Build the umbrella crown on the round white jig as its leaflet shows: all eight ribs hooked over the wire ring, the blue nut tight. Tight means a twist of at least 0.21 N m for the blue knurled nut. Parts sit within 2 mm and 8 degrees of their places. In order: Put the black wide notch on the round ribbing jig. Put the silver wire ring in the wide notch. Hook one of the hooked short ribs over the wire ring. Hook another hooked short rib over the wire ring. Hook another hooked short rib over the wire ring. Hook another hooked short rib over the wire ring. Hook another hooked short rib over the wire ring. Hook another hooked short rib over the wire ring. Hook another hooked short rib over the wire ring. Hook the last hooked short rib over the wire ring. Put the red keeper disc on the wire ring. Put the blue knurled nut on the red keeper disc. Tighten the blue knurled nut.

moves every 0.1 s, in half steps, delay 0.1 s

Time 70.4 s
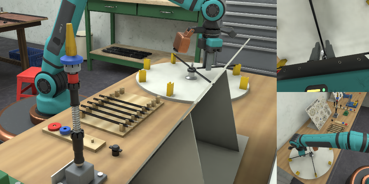C522 R568586528500600500525500403018

R497474501
R494452495
R471436469500504500500
R442436435500510500500
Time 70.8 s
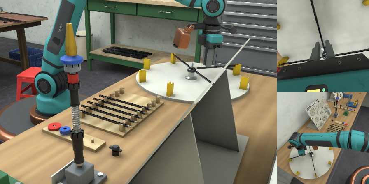C522 R567581528500600500525500403018

R416452406500522500500
R401474390500530500500
R395492385500536500500
R393498384500536500500
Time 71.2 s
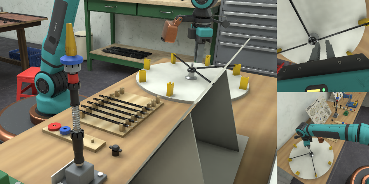C522 R553574511500600501511501401018

R394496382498538499500
R394498382497538501500
R394496382497538501500
R394498382499536502500
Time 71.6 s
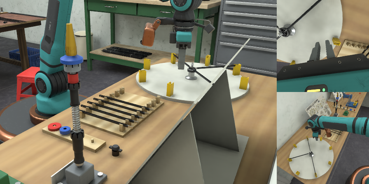C522 R534574489500600500488500401018

R394500382499536502500
R394500382499538502500
R394504382499538502500
R399514386499536502500
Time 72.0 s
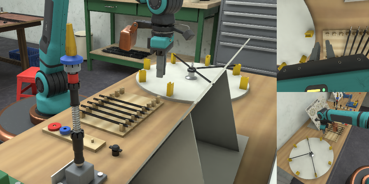C522 R515574468500600501465501406018

R413538402499528502500
R432558424497518501500
R459564455497510501500
R481554480
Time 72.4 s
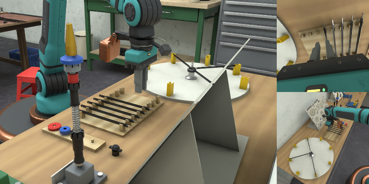C522 R500581451500600501450501413018

R497532496
hold
hold
hold
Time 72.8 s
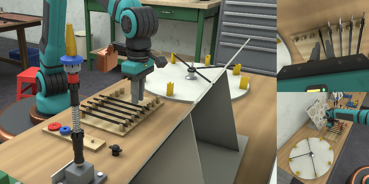C522 R499587449500600500449500414018

hold
hold
hold
R500498504
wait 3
R499512502
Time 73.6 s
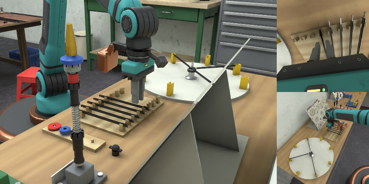C522 R499587450500600500449500414018

R499524502
R499530502
R500522500500500500494
R499510502
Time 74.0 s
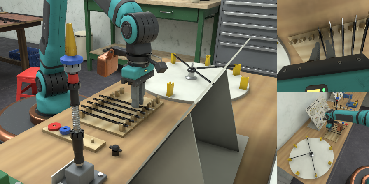C522 R499591450500600500449500414018

R499502502500500500496
hold
R499498502500500500497
hold
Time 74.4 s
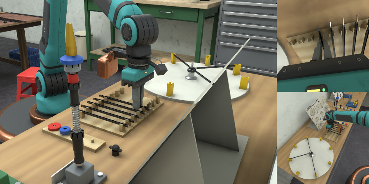C522 R499592450499600500449500414004

R499494502
R499478502
R500456504
R506422511
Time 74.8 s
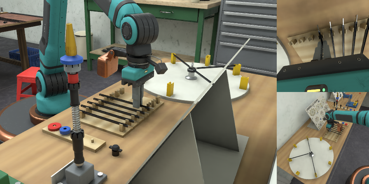C522 R499591450499600500449500414004

R512402526498496499500
R531412561500484500500
R550444596500472500500
R565474621500462500500
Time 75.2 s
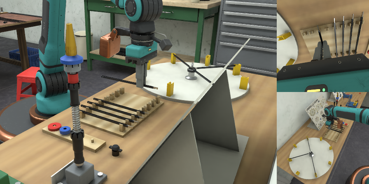C522 R502575456499600500454500411004

R569492627501456498500
R568496629501454498500
R566500628503454499500
R568498629502454501500
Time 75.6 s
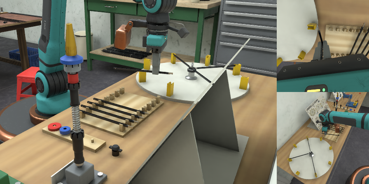C522 R515574479500600499480499402004

R568500629503454499500
R568500629501454498500
R565502625501454498500
R559506616501462498500
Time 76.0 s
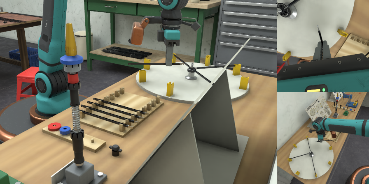C522 R528574502500600499509500400004

R551514599503472499500
R536522570
R521526541500492500500
R508518517500498500500
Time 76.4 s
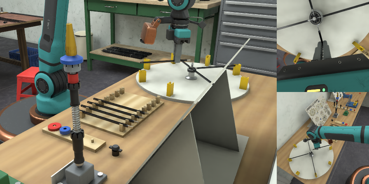C522 R536577519500600500524500403004

hold
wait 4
R496498498
hold
hold
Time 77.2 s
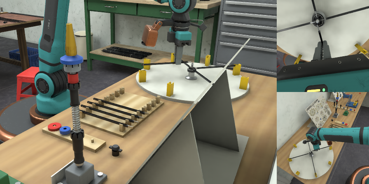C522 R537579520499600500525500403004

hold
R496512498
R496526498
R496530498
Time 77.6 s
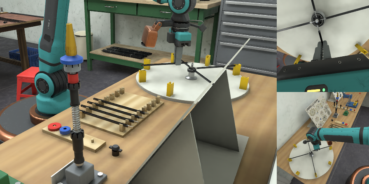C522 R537580520499600500525500403004

R497524501
R497516501
R497512501
R498506499
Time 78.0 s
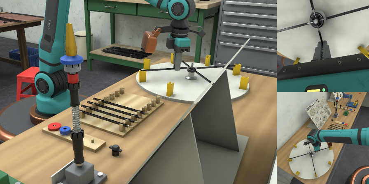C522 R537585520499600500525500403004

hold
hold
R497498501501500498514
hold
hold
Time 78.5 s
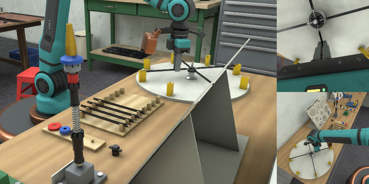C522 R537586520499600500525500403010

hold
R498494499
R498476499
R496454494
R479436466500506500500
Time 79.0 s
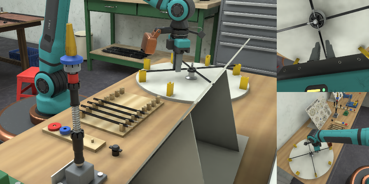C522 R537585520500600500525500403018

R458436430500512500500
R440452392500524500500
R430476377500534500500
R428492367500542500500
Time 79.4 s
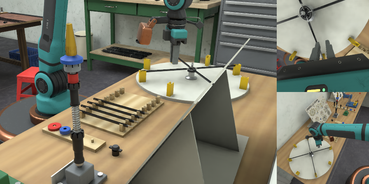C522 R531575509500600500518500402018

R426498366499544502500
R424498365497544501500
R424498365497544501500
R424498365497544501500
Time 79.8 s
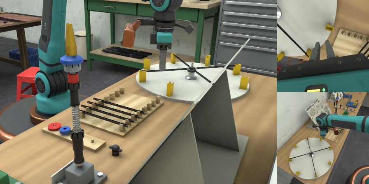C522 R518574485500600501492501400018

R426500366499544502500
R426506366499544502500
R429516369500542500500
R439538390498534499500
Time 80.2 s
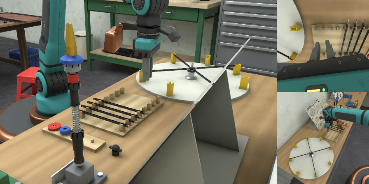C522 R504574460500600501465501406018

R453558416497522501500
R474562452497512501500
R488552479
R496530498
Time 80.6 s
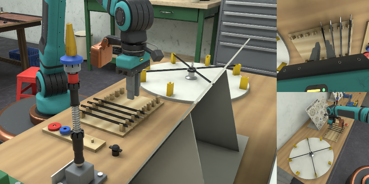C522 R495583443500600501450501413018

hold
hold
hold
hold
hold
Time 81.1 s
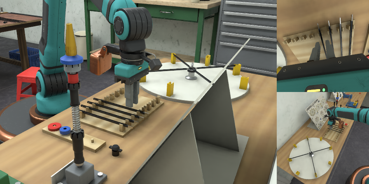C522 R495587443500600500449500414018

R501498503
R503498504
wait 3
R499510502
R499524502
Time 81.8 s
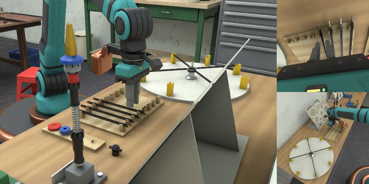C522 R495587443500600500449500414018

R499530502
R499522502500500500494
R499510502
hold
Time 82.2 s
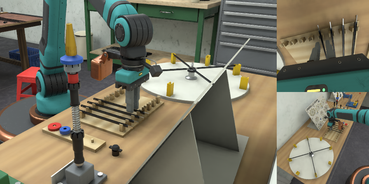C522 R495592443500600500449500414017

R499498502500500500496
R499498502
R499498502500500500497
hold
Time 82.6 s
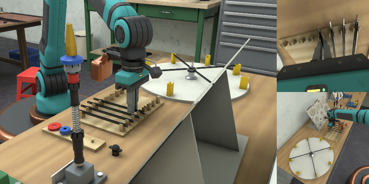C522 R495592443500600500449500414006

hold
R499494502
R499476502
R501452503500500500504
R508420511500496500500
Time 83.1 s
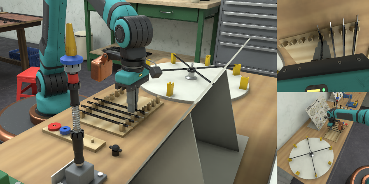C522 R495591443500600500449500414004

R522402524500488500500
R547416551500460500500
R571446575500428500500
R583478587500402500500
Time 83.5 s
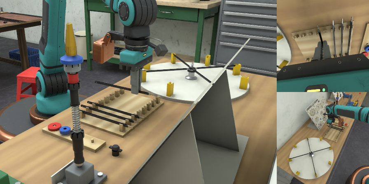C522 R499576447500600500457500410004

R585492588500390500500
R581496586501386498500
R579498586501384498500
R580498584501384498500
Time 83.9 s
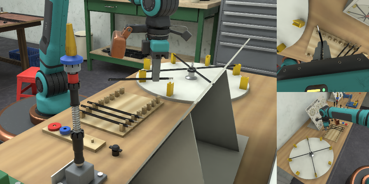C522 R514574463499600500522500402004

R580498584501384498500
R580496584501384498500
R579496586501384498500
R579498586501384498500
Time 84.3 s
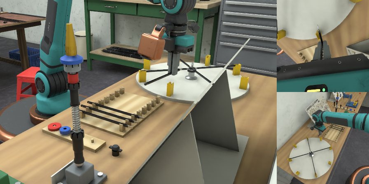C522 R529574478499600500582501443004

R580498584501384498500
R578498583501384498500
R578498583501384498500
R578498583501384498500
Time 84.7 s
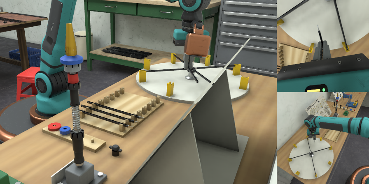C522 R544574493499600500599501514004

R580500584501386498500
R579506581501404498500
R573514576501428498500
R552520553501460498500
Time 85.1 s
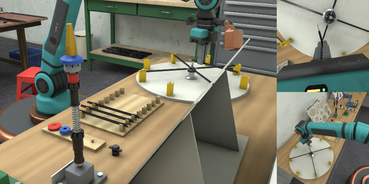C522 R559575508499600499565501576004

R531522532501482498500
R512518512
hold
hold
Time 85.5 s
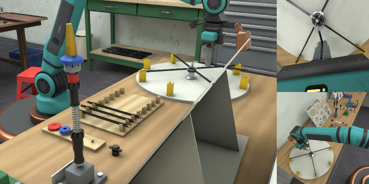C522 R566579516500600500550501586004

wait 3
R496496498
R495496497
hold
hold
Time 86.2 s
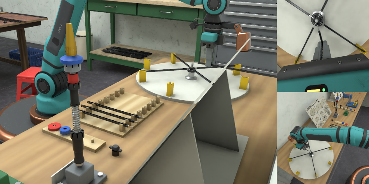C522 R566579516500600500551500586004

hold
R497512501
R497526501
R498530499
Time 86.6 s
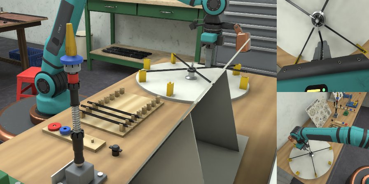C522 R566580516500600500551500586004

R498524499
R497516501
R497512501
R497506501
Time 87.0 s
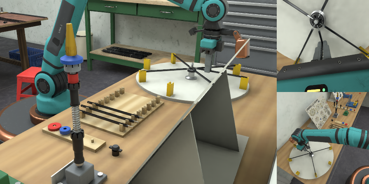C522 R566585516500600500551500586004

hold
hold
R498498499500500500514
hold
hold
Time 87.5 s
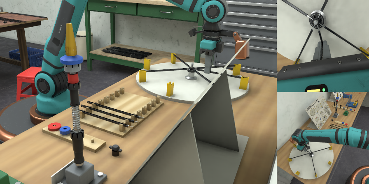C522 R566586516500600500551500586004

hold
R497492501
R497476501
R493456497
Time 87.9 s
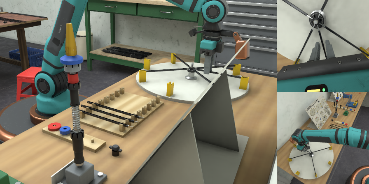C522 R566586516500600500551500586018

R472438474
R448434447
R421450419
R406472403
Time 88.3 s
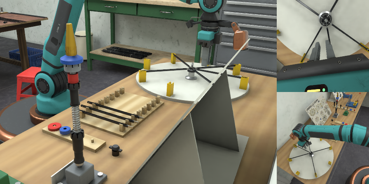C522 R561576510500600500551500586018

R399490395
R397496394
R397498394
R397498394
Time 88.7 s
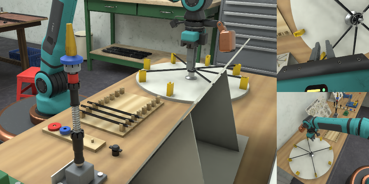C522 R543574491500600500551500586018

R398498393
R398498393
R398498393
R397498394
